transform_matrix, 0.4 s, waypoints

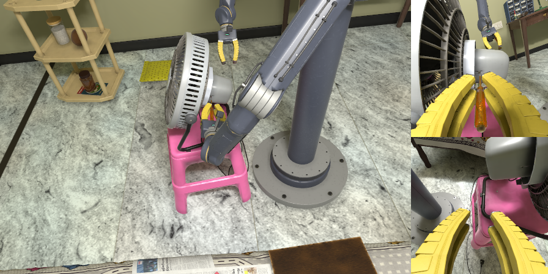R 370 -202 658, 0 77 -64, 100 0 0, 35. L 463 145 688, -1 -100 0, -97 1 -25, 9. Camera 424 1111 1589, 6 -67 -74, -100 2 -10
right matrix: -0.001 1.000 0.001 0.370 0.641 0.000 0.767 -0.202 0.767 0.002 -0.641 0.658; gripper: 0.035
left matrix: -0.246 -0.969 -0.014 0.463 -0.001 0.014 -1.000 0.145 0.969 -0.246 -0.005 0.688; gripper: 0.009

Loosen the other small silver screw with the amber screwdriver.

right matrix: -0.003 1.000 0.000 0.370 0.642 0.002 0.767 -0.202 0.767 0.002 -0.642 0.658; gripper: 0.034
left matrix: -0.771 -0.637 -0.017 0.454 0.005 0.021 -1.000 0.146 0.637 -0.771 -0.013 0.683; gripper: 0.000
